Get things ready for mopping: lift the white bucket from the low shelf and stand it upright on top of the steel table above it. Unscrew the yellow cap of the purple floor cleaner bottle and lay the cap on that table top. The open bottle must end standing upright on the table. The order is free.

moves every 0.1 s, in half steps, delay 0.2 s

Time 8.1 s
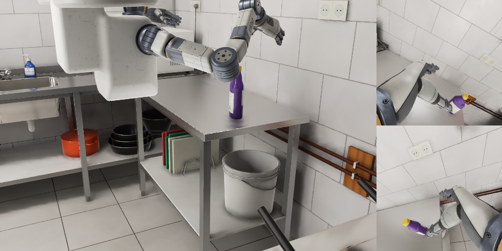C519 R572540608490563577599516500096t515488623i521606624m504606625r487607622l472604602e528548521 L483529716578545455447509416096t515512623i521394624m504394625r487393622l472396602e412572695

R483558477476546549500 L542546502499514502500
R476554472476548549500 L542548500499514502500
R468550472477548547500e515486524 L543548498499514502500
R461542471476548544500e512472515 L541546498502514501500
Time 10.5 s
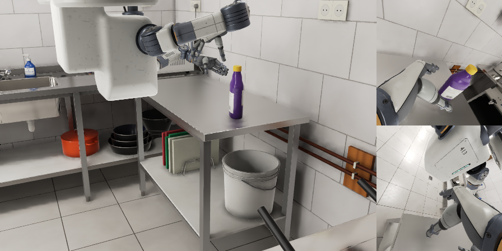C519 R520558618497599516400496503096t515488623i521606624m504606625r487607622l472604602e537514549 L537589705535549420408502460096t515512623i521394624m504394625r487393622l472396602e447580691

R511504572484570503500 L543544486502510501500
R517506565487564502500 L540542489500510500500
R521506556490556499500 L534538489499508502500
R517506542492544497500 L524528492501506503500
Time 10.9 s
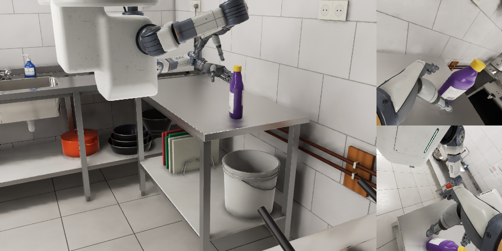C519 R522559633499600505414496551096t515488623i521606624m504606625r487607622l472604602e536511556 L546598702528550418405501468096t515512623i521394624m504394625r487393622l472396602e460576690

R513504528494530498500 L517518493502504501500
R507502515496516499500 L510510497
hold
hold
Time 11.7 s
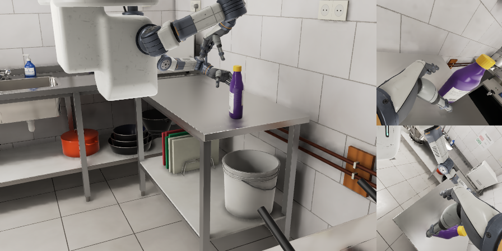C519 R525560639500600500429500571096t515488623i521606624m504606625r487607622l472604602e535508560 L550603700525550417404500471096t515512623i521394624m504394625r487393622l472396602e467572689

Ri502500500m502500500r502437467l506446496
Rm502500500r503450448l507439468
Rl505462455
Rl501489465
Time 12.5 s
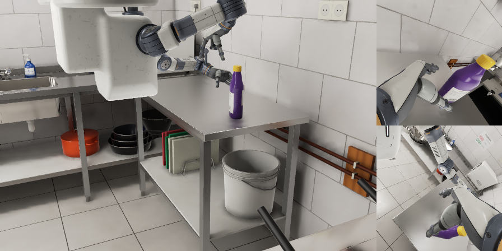C519 R525560639500600500429500571096t515488623i523605624m506606625r490540569l478538562e535508560 L550603700525550417404500471096t515512623i521395624m504394625r487393622l472396602e466572689

R500498500t500513501i500489500m500488500 L509510475t500499501i500502501m500503500r500502500l500501501
Rt500505500m500495500 L511514464t500504499m500501500r500501500l500499500
R500496500t500504500m500495500 L513516456t500504498i500501499m500504500r500505500l500506503
R500496500t500509500i500495500m500496500r500500499l500500499 L515516450t500499499i500503500m500505500l500503502
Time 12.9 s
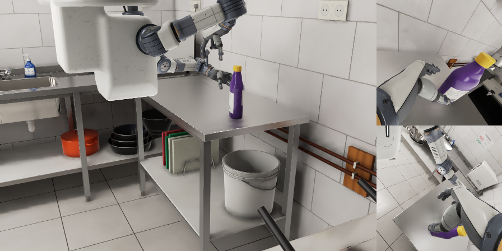C519 R525560639500600500429500571075t515502624i523590625m506593625r490540566l479539560e535508560 L551604696525550417404500471087t515502626i521401626m504399625r488397622l472397603e466574688

R500496500t500501500i500499500m500498500 L514512448t500497499i500503499r500505500l500504502
R500496500t500499500i500501500 L513508452t500496501i500501500
R500496500l501500500 L513506458t500483501i500508501m500505500
Rr500500501 L511506464t499500500i500501500m500501500
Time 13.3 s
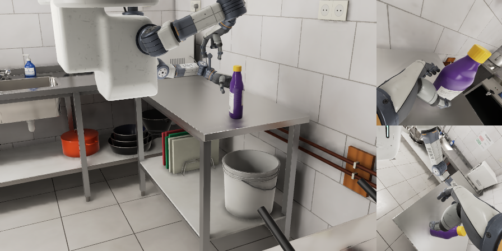C519 R525559639500600500429500571068t515506624i524588625m506589625r490540566l478539559e535508560 L555607685525550417404500471084t515502624i521403625m504403625r488403622l472404606e463582681

R500498500 L509504469t500504499
L507502481
L503502491
hold
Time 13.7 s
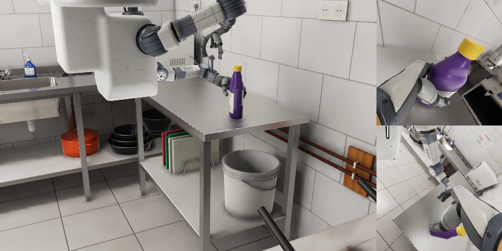C519 R525558639500600500429500571070t515505624i524589625m506589625r490540566l479539559e535507560 L556608678525550417404500471080t515500625i521405626m504405625r488403622l472404607e463584679

Lt500501500
hold
Lt500499500i500501500m500501500r500501500l500501501
Lt500495500i500504500m500505500r500505500l500505502
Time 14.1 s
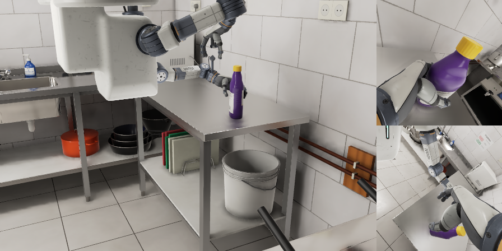C519 R525558639500600500429500571070t515505624i524589625m506589625r490540566l479539559e535507560 L557609678525550417404500471082t515502624i521404626m504405625r488403622l472404607e463584678

Li500504500l500504502
Lt500496500i500504500m500505500r500505500
Lt500496500i500504500m500505500r500505500l500506501
Lt500496500i500505500m500505500r500505500l500505501
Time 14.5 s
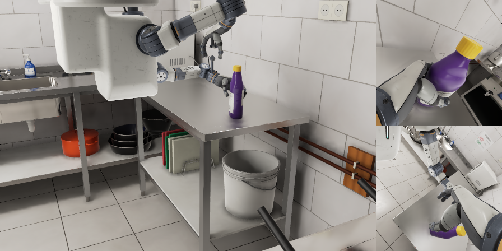C519 R525558639500600500429500571070t515505624i524589625m506589625r490540566l479539559e535507560 L557609678525550417404500471074t515497625i521408625m504409625r488408622l472408608e463584678

Lt500496500i500504500m500505500r500505500l500503500
Lt500496500i500505500m500505500r500505500l500499499
Lt500496500i500505500m500499500r500499500l499493498
Lt500496500i500505500
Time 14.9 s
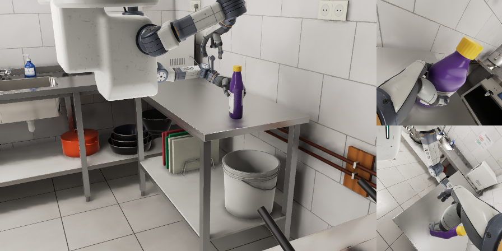C519 R525558639500600500429500571070t515505624i524589625m506589625r490540566l479539559e535507560 L557609678525550417404500471064t515493625i521414625m504414625r488413622l473417611e463584678

Lt500496500i500499500r500498500
Lt500496500
Lt500491500i500506500m500503500r500501500
Lt502474496i500515499m500508499r500503500l500499500
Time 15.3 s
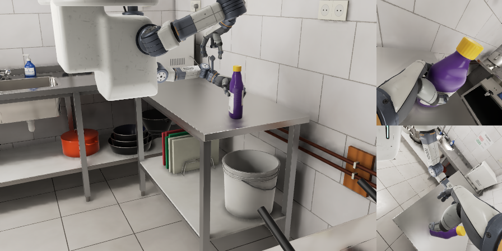C519 R525558639500600500429500571070t515505624i524589625m506589625r490540566l479539559e535507560 L557609678525550417404500471060t515489625i521415625m504413625r488412622l472412609e463584678

Lt503460489i499523497m500512498r500506500
Lt504458487i499524496m500512498r500506500l500501500e496494511
Lt504457486i499527495m500514498r500506500e491488525
Lm500515497r500506500e489486530
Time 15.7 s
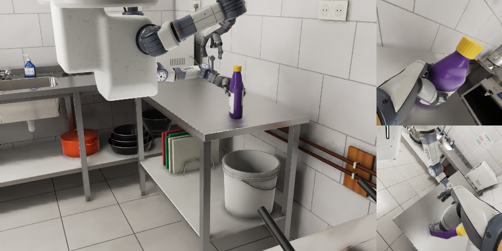C519 R525558639500600500429500571070t515505624i524589625m506589625r490540566l479539559e535507560 L557609678525550417404500471054t515485624i521417626m504415625r487414622l472411609e462584679

Ll500502500e490484528
Lt503458486r501506500e491482526
Le493482525
Le495480526
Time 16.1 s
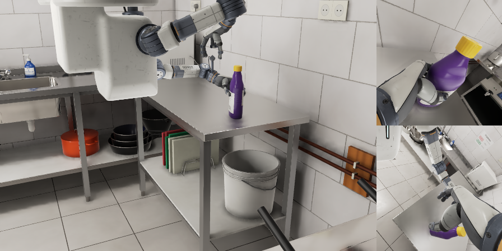C519 R525558639500600500429500571070t515505624i524589625m506589625r490540566l479539559e535507560 L557608678525550417404500471053t516485625i521417625m504416625r487415622l472414610e460581684

Ll500501500e496478524
Le498478523
L499496502
L499492502
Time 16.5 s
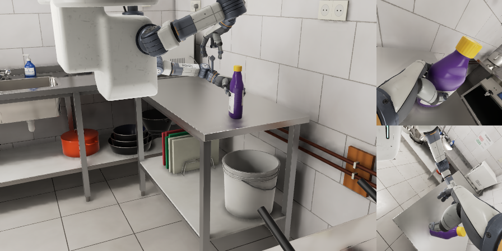C519 R525558639500600500429500571070t515505624i524589625m506589625r490540566l479539559e535507560 L557608677525550417404500471053t516485625i521417625m504416625r488415622l472415610e459576690

L499486497500498500500
L494480494500496500500
L486474485498492499500
L479474476498486499500
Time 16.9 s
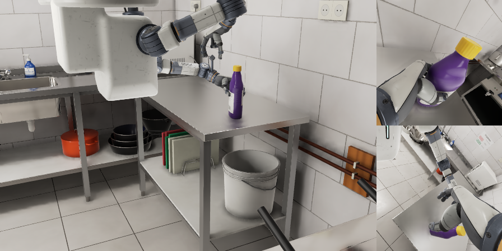C519 R525559639500600500429500571070t515505624i524589625m506589625r490540566l479539559e535507560 L556607677526551418405500470053t514485625i520417625m503416625r488415622l472415610e456575692

L469474468500480500500
L463478461501476498500
L464484458499478497500e444486521
L469490461498482499500e461496508
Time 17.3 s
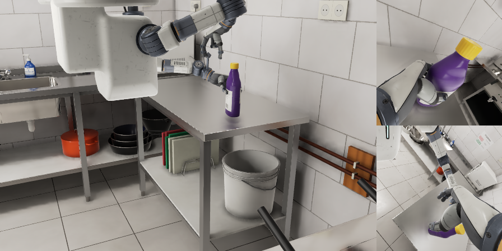C519 R525558639500600500429500571070t515505624i524589625m506589625r490540566l479539559e535507560 L551604672535551422409499459053t514485625i520417625m503416625r488414622l472415610e447575696

L474490465498484499500e468504499
L473490463497486497500e467522486
L469492457497482497500e456550461
L462494451498476499500e451568436
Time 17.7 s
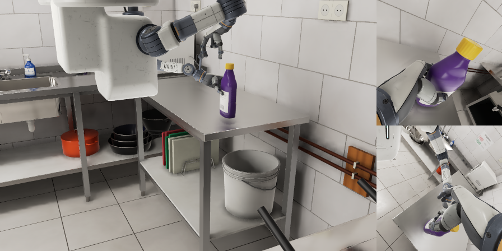C519 R525558639500600500429500571070t515505624i524589625m506589625r490540566l479539559e535507560 L545603664546551427416500446053t514485625i520417625m503416625r488414622l472415610e437573698

L459494449500472500500
L454492445501470498500
L450494442501468498500
L454494445501470498500
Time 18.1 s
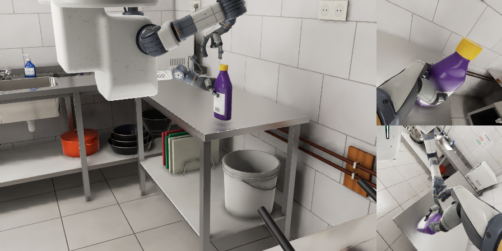C519 R525558639500600500429500571070t515505624i524589625m506589625r490540566l479539559e535507560 L536603653561551439429500430053t513485625i520417625m503416625r488414622l472415610e423591679

L460498450501474498500
R500504500 L468502459500478500500m501513498r500506499l500501500
R500510500 L475506468500484500500e473506427
R498516499 L483508477501490498500e481500457
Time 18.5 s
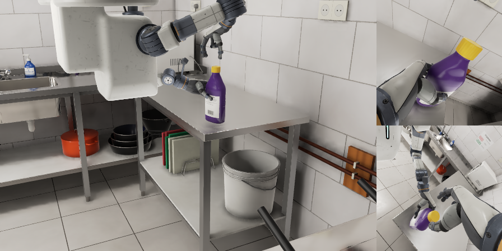C519 R525558639500600500429500571070t515505624i524589625m506589625r490540566l479539559e535507560 L528604644571550451444500417053t514485625i520417625m503416625r488414622l472416610e415598659

R498520499 L489510483501494498500e486498478
R500522500 L494510492e493498491
R500520500 L499508497e496498499
R498514499 L499504502498502499500
